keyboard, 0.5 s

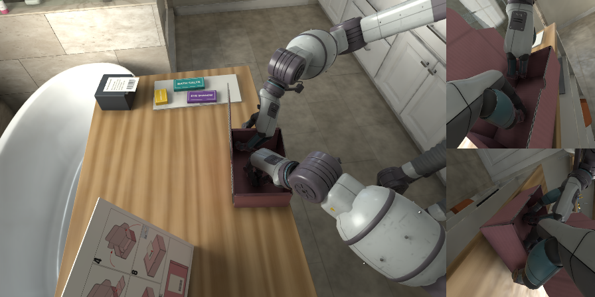R 52 683 543, -61 79 8, 1 11 -99, 27, tips 21 34 153, 30 82 155, 5 82 155. L 94 701 397, -14 99 4, 63 12 -77, 0, tips 20 -57 151, 29 -67 154, 5 -62 153. Base. Camera 723, -2 81 59, 100 2 0

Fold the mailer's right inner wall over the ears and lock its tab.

R> a7 f13 w6 k6 q1 j7 x27 thumb 2 24 -7 index 0 -14 -5 middle 1 -9 -3
